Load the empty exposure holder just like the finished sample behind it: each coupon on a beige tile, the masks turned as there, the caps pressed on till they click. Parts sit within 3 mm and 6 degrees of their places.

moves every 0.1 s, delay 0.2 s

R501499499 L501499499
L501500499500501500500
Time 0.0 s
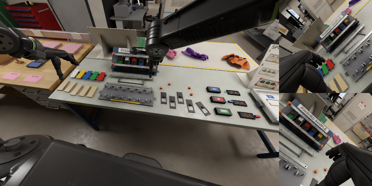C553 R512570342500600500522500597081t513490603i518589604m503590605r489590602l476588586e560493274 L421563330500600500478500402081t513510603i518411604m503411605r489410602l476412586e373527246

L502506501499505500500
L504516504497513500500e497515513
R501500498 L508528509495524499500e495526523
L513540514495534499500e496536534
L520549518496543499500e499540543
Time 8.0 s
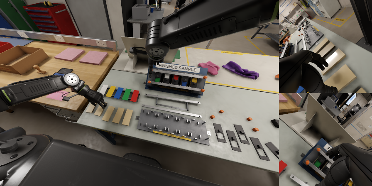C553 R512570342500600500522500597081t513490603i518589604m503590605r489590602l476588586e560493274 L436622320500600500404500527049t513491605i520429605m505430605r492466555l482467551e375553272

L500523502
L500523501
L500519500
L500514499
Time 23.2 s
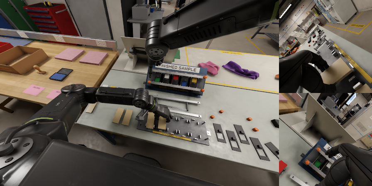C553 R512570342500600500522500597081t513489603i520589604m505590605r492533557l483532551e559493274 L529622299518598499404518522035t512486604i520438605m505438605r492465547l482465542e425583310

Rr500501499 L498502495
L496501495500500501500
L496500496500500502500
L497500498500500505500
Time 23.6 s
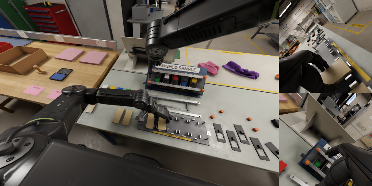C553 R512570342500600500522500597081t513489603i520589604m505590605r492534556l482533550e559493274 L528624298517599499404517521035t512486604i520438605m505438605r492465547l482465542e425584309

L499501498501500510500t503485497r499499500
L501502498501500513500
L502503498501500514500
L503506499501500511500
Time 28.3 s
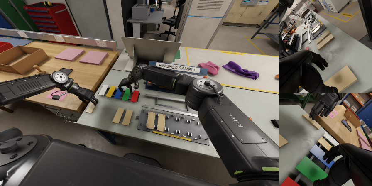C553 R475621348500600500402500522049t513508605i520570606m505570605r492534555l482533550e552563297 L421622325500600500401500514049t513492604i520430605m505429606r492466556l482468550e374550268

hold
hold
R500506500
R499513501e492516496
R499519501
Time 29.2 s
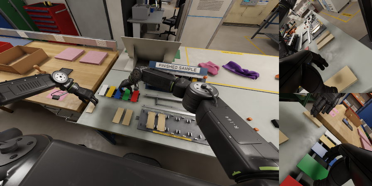C553 R475626349500600500402500522049t513508605i520570606m505570605r492534555l482533550e550568295 L421622325500600500401500514049t513492604i520430605m505429606r492466556l482468550e374550268

hold
hold
hold
hold
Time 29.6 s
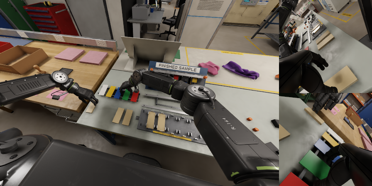C553 R475629349500600500402500522049t513508605i520570606m505570605r492534555l482533550e550570295 L421622325500600500401500514049t513492604i520430605m505429606r492466556l482468550e374550268

R500499497t500503500i500498500m500497500
Rt500508500i500492500m500492500
Rt500501500i500498500m500499500
Rt500506499i500498499m500497499l500500499
Rt501512498i500495499m500494498r500500498l501500498
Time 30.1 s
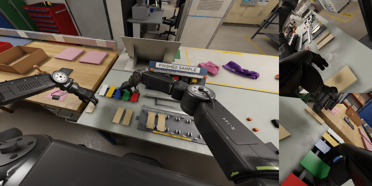C553 R474629349500600500402500522040t513513605i520566606m505565605r492534555l482533550e550570295 L421622325500600500401500514049t513492604i520430605m505429606r492466556l482468550e374550268

Rt501517497i499492499m500491498
Rr500500497l501500498
Ri499493499m500492498l501500498
Ri500493499r500500498
R501498498t500514497r500500498l500500498
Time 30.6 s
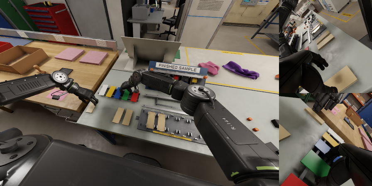C553 R474629349500600500402500522035t513516604i519564605m505564605r492534552l483533548e550570295 L421622325500600500401500514049t513492604i520430605m505429606r492466556l482468550e374550268

R501491498r500500498l500500498
R503482496
R512471486500500501500r500500498l500500498
R523465474501500503500
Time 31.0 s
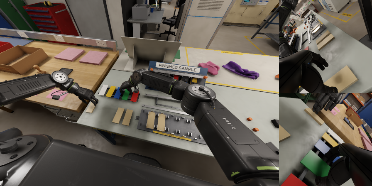C553 R474627349500600500402500522035t513516604i520564605m505564605r492534550l482533546e551569295 L421622325500600500401500514049t513492604i520430605m505429606r492466556l482468550e374550267

R536468458502500504500e568481494 L501499498
R546475446502500506500e579483485
R553485437501500506500t501514497r500501499l500501499e583488475
R555492433501499507500e580494467
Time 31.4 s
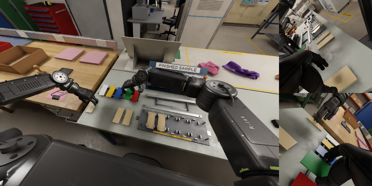C553 R483617339497600503403496523035t513516604i520564605m505564605r492533549l482533544e570563294 L421622325500600499401500514049t513492604i520430605m505429606r492466556l482468550e374550267

R556497431501499507500e576498459
R555501432501499507500
R552507435501499506500r499501499l500501499
R546512442501499505500
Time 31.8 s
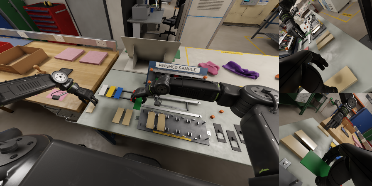C553 R498616321490599506403489522035t513516604i520564605m505564605r492534548l482534543e589561286 L421622325500600500401500513049t513492604i520430605m505429606r492466556l482468550e374550268

R534517456500500504500
R522518471
R511515484
hold
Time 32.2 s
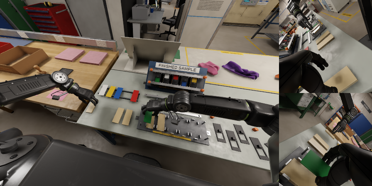C553 R512620304484598507404483522035t513516604i520564605m505564605r491535547l482535543e608564269 L421622325500600500401500513049t513492604i520430605m505429606r492466556l482468550e373551268

hold
hold
hold
R502505499 L498506500501502501500
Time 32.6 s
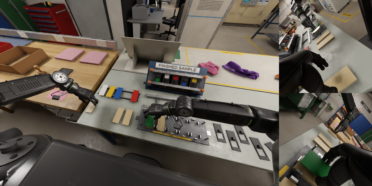C553 R513623302484598507404483522035t513516604i520564605m505564605r491535547l482535543e609566267 L421622325500600500401500514049t513492604i520430605m505429606r492466556l482468550e374551268

R503509499 L495513502501504501500
R503510499501500501500 L495519502
R502507499t502514497r500501500 L497520501
R502504496 L499517500500501500500
R502501494 L501513499
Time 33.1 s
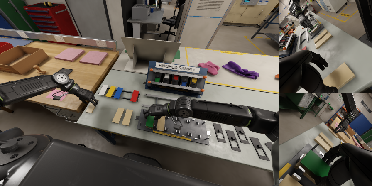C553 R514625302484598507404482522035t513516604i520564605m505564605r491535547l482535543e609567267 L419626326500600500401500517049t513492604i520430605m505429606r492466556l482468550e374553270

R503501494500500499500 L501508499
R504500496499500497500
R503501497497500493500
R501502498496500489500
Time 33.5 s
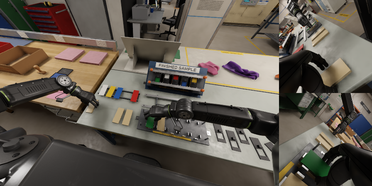C553 R514626302483598507404482522035t513516604i520564605m505564605r491536547l482535542e609567266 L419630326500600500401500517049t513492604i520430605m505429606r492466556l482468550e375554271

R499503499495500488500
R499503500495500488500
R499502500 Lm500501500
hold
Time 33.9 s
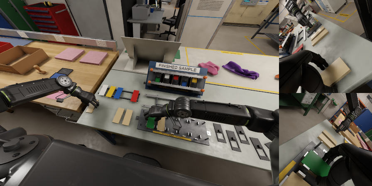C553 R515627301494600503403494522035t512517604i520565605m505565605r491536547l482535542e607566270 L419631326500600500401500517049t513492604i520430605m505429605r492466556l482468550e375554271

hold
hold
hold
Rt501507499i499496499m500495499 Lt500495500i500505500m500505500
